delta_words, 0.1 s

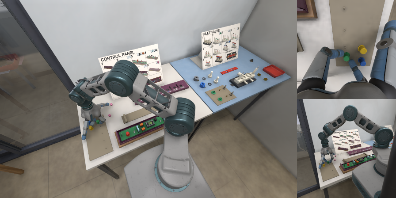R -319 726 387, 0 100 0, -93 0 36, 26, tips 0 -23 158, 124 0 138, 0 22 158, -124 0 138. Base. Head -23 52. Camera 758, 0 79 61, 100 0 0

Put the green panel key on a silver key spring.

R right 0 close 9t500505500i499500501m500495500r500500500 B500500500 E501500
